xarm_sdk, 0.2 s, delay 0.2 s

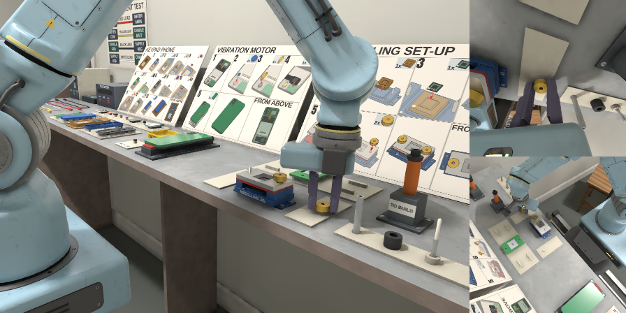R 429 -282 22, 0 1 -100, 50 -87 -1, 20. Camera -29 -548 237, 66 70 -27, 73 -69 2
arm.set_servo_cartesian([428.9, -282.0, 21.7, -179.7, -0.1, 30.0])
arm.set_gripper_position(238)

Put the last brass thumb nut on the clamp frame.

arm.set_servo_cartesian([427.9, -273.5, 60.6, -179.8, -0.2, 34.5])
arm.set_gripper_position(0)
